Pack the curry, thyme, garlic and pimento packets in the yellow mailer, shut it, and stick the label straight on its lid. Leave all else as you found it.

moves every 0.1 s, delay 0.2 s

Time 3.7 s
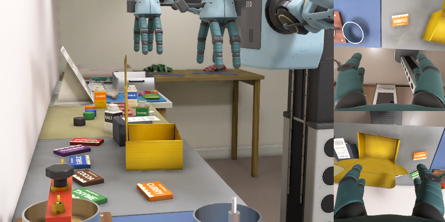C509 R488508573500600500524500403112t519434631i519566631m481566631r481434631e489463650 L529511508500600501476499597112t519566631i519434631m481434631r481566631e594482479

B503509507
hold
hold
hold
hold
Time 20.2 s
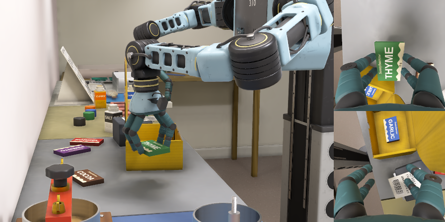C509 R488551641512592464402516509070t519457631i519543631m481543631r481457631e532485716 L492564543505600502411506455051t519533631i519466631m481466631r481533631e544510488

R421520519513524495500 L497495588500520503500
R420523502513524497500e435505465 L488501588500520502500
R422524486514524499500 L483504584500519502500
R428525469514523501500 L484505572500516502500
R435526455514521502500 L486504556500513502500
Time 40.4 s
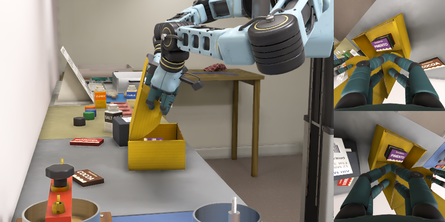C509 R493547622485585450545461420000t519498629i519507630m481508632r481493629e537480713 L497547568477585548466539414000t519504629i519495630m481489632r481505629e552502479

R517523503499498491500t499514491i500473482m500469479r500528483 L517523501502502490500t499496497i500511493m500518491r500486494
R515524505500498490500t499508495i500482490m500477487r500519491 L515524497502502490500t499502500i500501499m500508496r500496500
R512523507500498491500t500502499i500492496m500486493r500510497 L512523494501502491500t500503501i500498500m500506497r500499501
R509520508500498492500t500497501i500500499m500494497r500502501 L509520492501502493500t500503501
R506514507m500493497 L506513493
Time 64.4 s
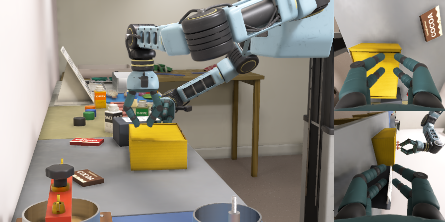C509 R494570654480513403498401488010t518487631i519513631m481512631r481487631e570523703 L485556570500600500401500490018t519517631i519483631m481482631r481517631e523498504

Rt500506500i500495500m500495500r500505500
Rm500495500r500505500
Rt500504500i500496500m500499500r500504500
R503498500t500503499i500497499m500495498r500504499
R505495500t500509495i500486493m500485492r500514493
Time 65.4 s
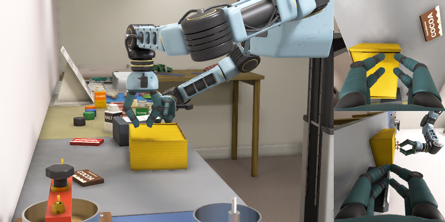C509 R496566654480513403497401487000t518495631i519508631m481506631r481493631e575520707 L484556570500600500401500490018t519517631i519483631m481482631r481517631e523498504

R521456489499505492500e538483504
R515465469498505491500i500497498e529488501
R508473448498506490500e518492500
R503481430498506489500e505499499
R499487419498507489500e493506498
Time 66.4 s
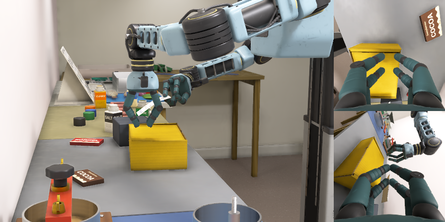C509 R503547623470516406473404492000t518495631i519508630m481506631r481493631e585516708 L485556570500600500401500490018t519517631i519483631m481482631r481517631e523498504

R497498444499504494500
R499498465
hold
R501499493
hold
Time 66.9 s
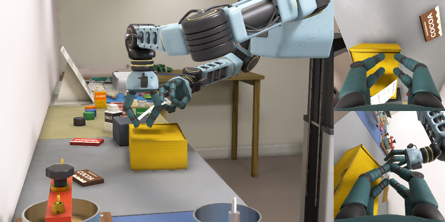C509 R501546596465517408463407496000t518495631i519508630m481506631r481493631e569523704 L484556570500600500401500490018t519517631i519483631m481482631r481517631e523498504

hold
hold
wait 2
R501501499r500504498
hold
hold
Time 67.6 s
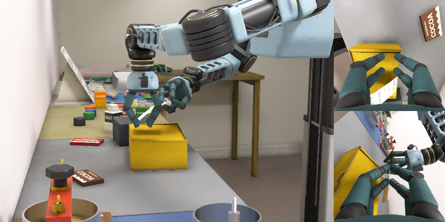C509 R501546595466518408463407496000t518495631i519508630m481506631r481493631e568523704 L485556570500600500401500490018t519517631i519483631m481482631r481517631e523498504

hold
hold
R501506500500501499500 L501499508500500496500t500494500i500506500m500506500r500495500
R502512501500501498500 L500499516501500491500e489498520
R503518501501501494500 L498499529502500484500t500494500i500506500r500495500
R505519502501501491500 L497500539502500479500t500494500i500506500m500506500r500495500
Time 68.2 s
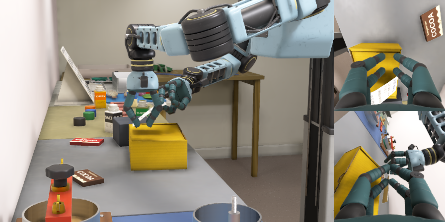C509 R501548595465518408462407496000t518495631i519508630m481506631r481493631e569523703 L485556572503600500401503490010t519513631i519487631m481486631r481514631e522498506

R507518502502500485500e486490507 L497502543502500479500t500494500i500506500m500506500r500495500
R509515502502500482500e479485511 L498505542502500481500t500494500i500506500m500506500r500495500
R509512501502500481500 L499508533502500488500m500506500r500495500
R508510501502500483500 L500511523501500493500t500496498i500506498m500505498r500495498
R505506500501500488500 L501509513t500495498i500508497m500506498r500494498
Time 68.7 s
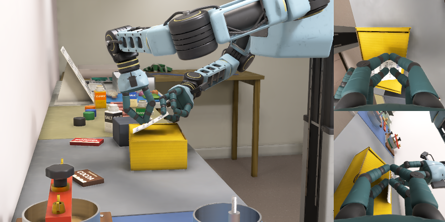C509 R503555596469526409446416495000t518495631i519508630m481506631r481493631e565521705 L484557587529596502405529490000t519506632i519493632m481493632r481508631e515499526

Rt500501499
R502501499 Lt500495498m500506498
hold
Rt500502499 Lm500505498
Lt500496498i500506497r500495498
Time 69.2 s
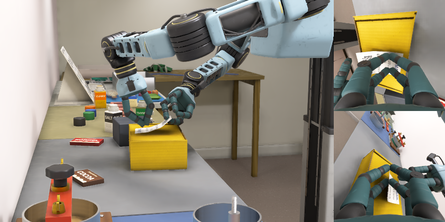C509 R505557596472529409437422495000t518495630i519508630m481506631r481493631e562519707 L484559590531595502406531490000t519506632i519493632m481494632r481507631e515500530

hold
hold
Lm500505497
R501499499
Lt500497498
Li500506497
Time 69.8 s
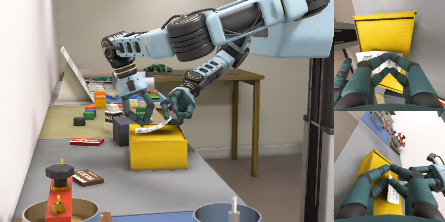C509 R505557596472529409437422494000t518495630i519508630m481506631r481493631e562519707 L484559590531595502405531490000t519505631i519493632m481494631r481507631e515500530

Lm500504498
Lr500496498
Lt500497499i500505498
hold
R501499499501499500500 L501503501r500496498
R501499499501497500500 L500508505
L500513508i500504498
R501500499500497500500 L500515508
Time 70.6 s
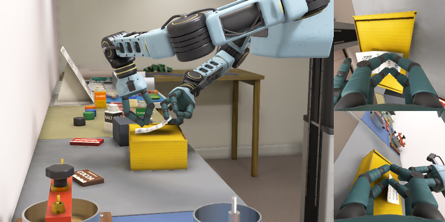C509 R505557596472530409437422494000t518495630i519508630m481506631r481493631e561518707 L484560591531595502405531490000t519506631i519494631m481494631r481507631e515500531

R500500499t500501499i500498499m500498498r500503498 L500515505t500498499m500504498
Rt500496500i500502500m500503500r500498499 L501514502
R499499499t500491501i500507501m500509501r500493500 L501513500r500497498
R498499499t500490501i500508501m500510501r500492501 L502513499t500493496i500512494m500511494r500490495
Rr500492501 L502514499t500484490i500527482m500527483r500477485
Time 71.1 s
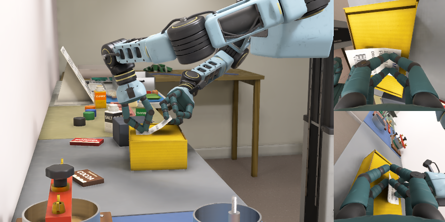C509 R505557596475530408438422492000t518494630i519508630m481506630r481492631e561519706 L483565593531595502405531490000t519506631i519493631m481494631r481506630e516502534

Rr500493500 Lt500476484i500539469m500538470r500466474
R501500499r500495500 Li500540468m500539468r500467474
R502500499
R504500500 Lt500477486
R505500500 Lm500539469
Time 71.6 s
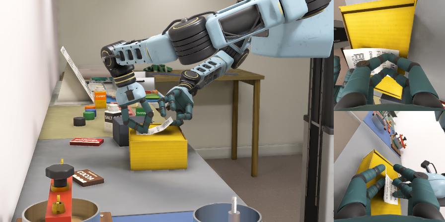C509 R504556596475530408438422492016t518484631i519516631m481516631r481483631e561519706 L483566593531595503405531490000t519502628i519493631m481493631r481502627e516502535

R506499500 Li500540468
R508499500r500500501 Li500541468
R509498500
R511498500r500500501
R512498500 Lt500477485
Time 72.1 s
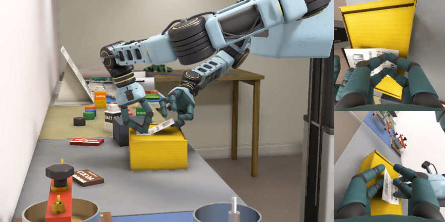C509 R505557596475530408438422492016t518484631i519516631m481516631r481483631e562519707 L482566593531595503406531491000t519501628i519493631m481493631r481502627e516502535

R513498500r500499500 Lr500468475
R515498500
R517498501r500498499
R519498501 Li500541467m500540468
R521498502r500497499
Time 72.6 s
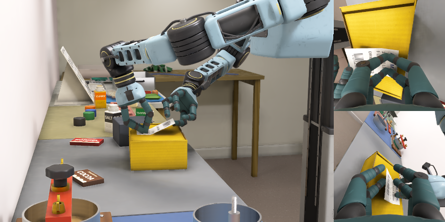C509 R508557596474530408438422492016t518484631i519516631m481516631r481485632e563518707 L483566593532595503406532491000t519501628i519492631m481492631r481501627e516502535

R518498503r500498500
Rr500501500
Rr500501500
R500501499
hold
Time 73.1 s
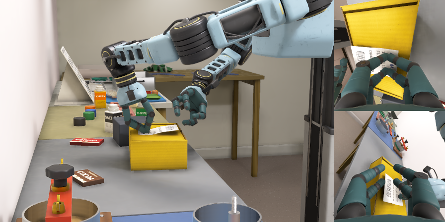C509 R515556597475530408438422492016t518484631i519516631m481516631r481483631e566516709 L483566593532595503406532491000t519501628i519492631m481492631r481501627e516502535

hold
hold
R499500499
R499499500t500494500i500506500m500506500r500494500 L500509498
R499496506500499500500t500483500i500517500m500517500r500483500 L500502498
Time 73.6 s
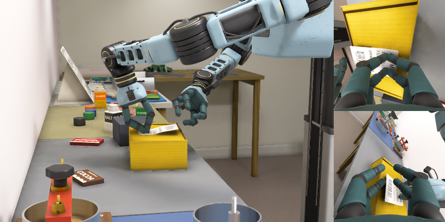C509 R515556597475530408438422492016t518484631i519516631m481516631r481484631e566516709 L483566593532595503406532491000t519501628i519492631m481492631r481500627e516502535

R498492514500497500500r500484500 L502495498500500502500
R497488526500495500500 L508489500499500508500
R496484537500493500500 L517486503498500516500
R495481548500491501500 L528490506497500524500
R493481555499490501500e509466517 L534498507498500528500
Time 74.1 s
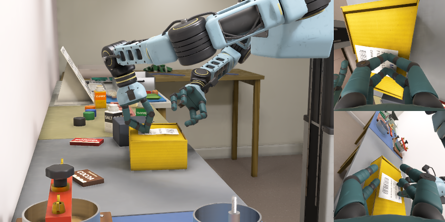C509 R514555601477530407438422490047t518468631i519531631m481531631r481469631e567514711 L483565593530595503405530490000t519501628i519492631m481492631r481501627e516502534

R487482559498491503500 L529509506499500522500
R482484559498492506500e508477510 L519517504
R478486556497495508500e514493503 L510516501
R478488552497497509500e519507497 Lt500482489i500536475m500535476r500475482
R481492543497499508500 L504502500t500488493i500527483m500526484r500482489e499498500
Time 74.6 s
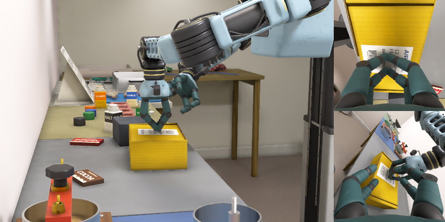C509 R510548621487529405441421483050t518467631i519533631m481533631r481467631e571501718 L493565596501600500401501490000t519501628i519492631m481492631r481501627e517503524

R485495534498500507500 L506495500t500494497i500518491m500517491r500491495
R491497521 L520493501t500499500i500507497m500506497r500500499
R496498510 L532494502t500501500i500504498m500503498r500502500
L533503501t500501500r500502500
L524513500
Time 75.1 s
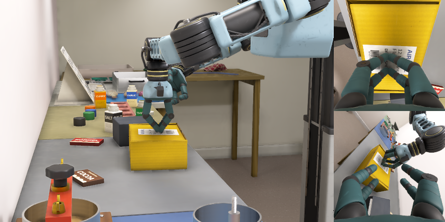C509 R503545637487525404450415485050t518467631i519533631m481533631r481467631e576503717 L494565596500600500401500490000t519503629i519493632m481493631r481503628e517503523

L512514500
L504509500t500500499i500504498
L502498500t500506501i500495501m500495501r500505501
L501487499t500517502i500482502m500483502r500516502
L500477493t500524501i500474502m500475502r500523502
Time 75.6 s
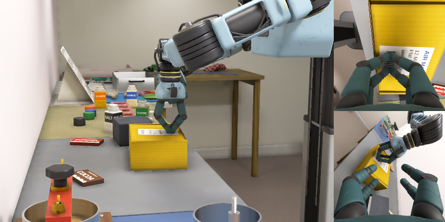C509 R503544638487525404450415485050t518467631i519533631m481533631r481467631e576503716 L503566597500600500401499490000t519507629i519495630m481495630r481508629e518504522

L498469484
L496468466i500488500m500488500r500511500
L494470449t500503500i500496499
L491474434t500499500m500499499r500501499
L490477426r500499500
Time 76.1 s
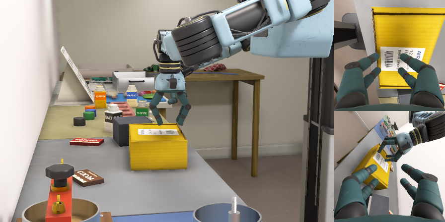C509 R502545638487525404450415485050t518467631i519533631m481533631r481467631e577503717 L502558593500600500401500490044t519530631i519471632m481471632r481529631e518501518

L490481423i500501500m500501500
L490483426
L492487436
L493490450i500501500
L496494468t500498501i500501500m500501500r500499500
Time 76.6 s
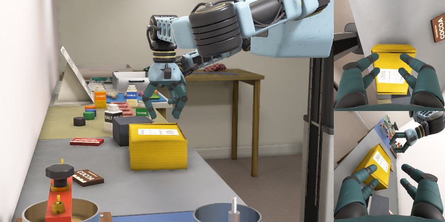C509 R502545638487525404450415485050t518467631i519533631m481533631r481467631e577503716 L498549564500600500401500490043t519530631i519471631m481471631r481529631e530493492

hold
Lt500499500
L501499498
hold
hold
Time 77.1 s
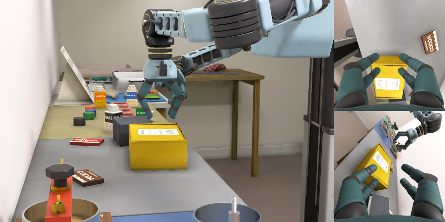C509 R502545638487525404450415485050t518467631i519533631m481533631r481467631e577503716 L496547553500600500400500490040t519528631i519471631m481471631r481528631e534492487

hold
hold
hold
hold
hold
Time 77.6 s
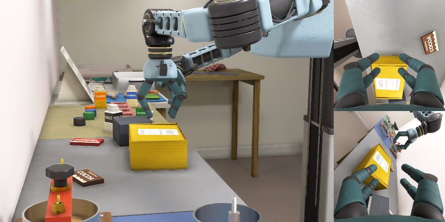C509 R502545638487525404450415485050t518467631i519533631m481533631r481467631e577503716 L496547553500600500401500490041t519528631i519471631m481472631r481528631e534492487

hold
hold
hold
hold
hold
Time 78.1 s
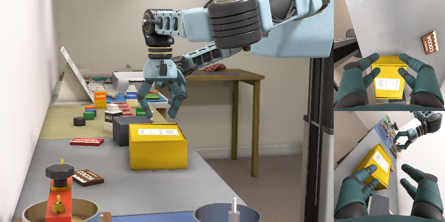C509 R502545638487525404450415485050t518467631i519533631m481533631r481467631e577503716 L496547553500600500401500490041t519528631i519471631m481472631r481528631e534492487

done
